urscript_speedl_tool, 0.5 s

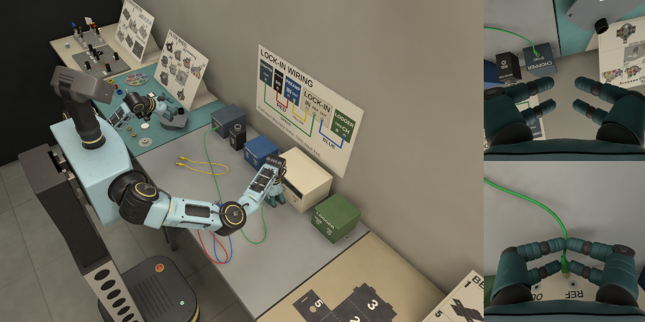R 121 1158 891, -1 100 0, -50 0 87, 0, tips 19 -5 109, 19 9 109, -19 12 108, -19 -12 109. L -308 996 1302, 58 57 58, -56 -24 79, 24, tips 19 20 109, 19 -20 109, -19 -19 109, -19 20 109. Base. Camera 1194, 0 72 70, 100 0 0

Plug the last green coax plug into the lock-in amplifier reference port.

speedl(in_tool([-0.005, 0.000, 0.006, 0.00, 0.00, 0.00]), a=5) # right
rq_move(255) # right
set_thumb([0.000, 0.000, 0.000]) # right
set_index([0.000, 0.000, 0.000]) # right
set_middle([0.000, 0.000, 0.000]) # right
set_ring([0.000, 0.000, 0.000]) # right
speedl(in_tool([0.000, 0.000, 0.001, 0.00, 0.00, 0.00]), a=5) # left
rq_move(199) # left
set_thumb([0.000, 0.000, 0.000]) # left
set_index([0.000, 0.000, 0.000]) # left
set_middle([0.000, 0.000, 0.000]) # left
set_ring([0.000, 0.000, 0.000]) # left
set_base([0.000, 0.000, 0.000])
